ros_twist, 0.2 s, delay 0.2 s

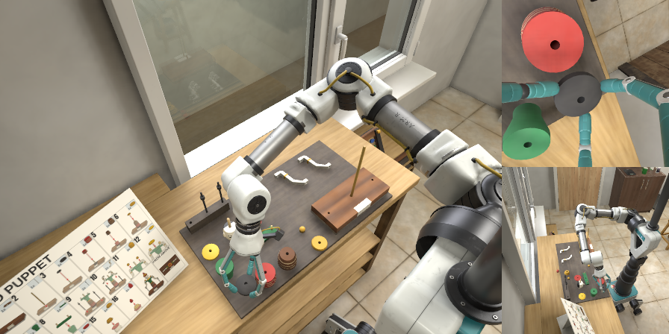R 367 159 58, -19 32 -93, -46 80 38, 47, tips 0 -38 180, 24 12 201, -22 12 201. Base. Camera 67 329 950, 51 -40 -76, -68 -73 -7

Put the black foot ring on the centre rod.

twist: {linear: {x: -0.006, y: -0.249, z: 0.149}, angular: {x: 0.03, y: 0.03, z: -0.13}}
gripper: {position: 0.032}
thumb: {thumb_x: 0.000, thumb_y: 0.000, thumb_z: 0.000}
index: {index_x: 0.000, index_y: 0.000, index_z: 0.000}
middle: {middle_x: 0.000, middle_y: 0.000, middle_z: 0.000}
cmd_vel: {linear: {x: 0.000, y: 0.000}, angular: {z: 0.00}}
